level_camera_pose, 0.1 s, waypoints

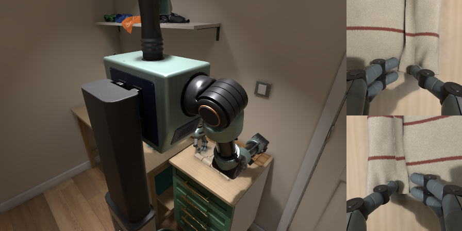R 322 789 802, -36 92 17, 75 17 64, 19, tips 0 -19 146, 12 17 147, -12 17 147. L 162 789 985, 14 93 -34, -75 -13 -65, 17, tips 0 18 146, 12 -16 147, -12 -16 147. Base. Camera 816, -1 48 88, 100 3 0
R580697451464592517575517564019t500500500i500500500m500500500 L541697496514593466425487435017t500500500i500500500m500500500 B500500500

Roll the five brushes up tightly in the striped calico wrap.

R581695451464592517575518564026t500496500i500504500m500504500 L541695496515593467425489435025t500504500i500496500m500496500
